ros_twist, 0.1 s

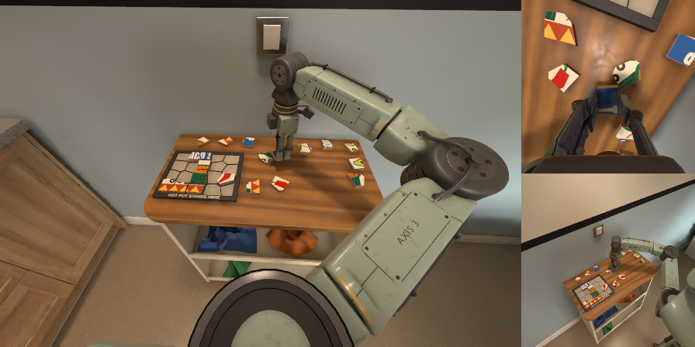R 717 -1 916, 0 0 -100, 93 36 0, 35. Base. Camera 234 9 1341, 66 8 -75, 12 -99 0

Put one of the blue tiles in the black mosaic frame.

twist: {linear: {x: -0.003, y: 0.255, z: -0.002}, angular: {x: -0.05, y: 0.01, z: -0.23}}
gripper: {position: 0.030}
cmd_vel: {linear: {x: 0.000, y: 0.000}, angular: {z: 0.00}}
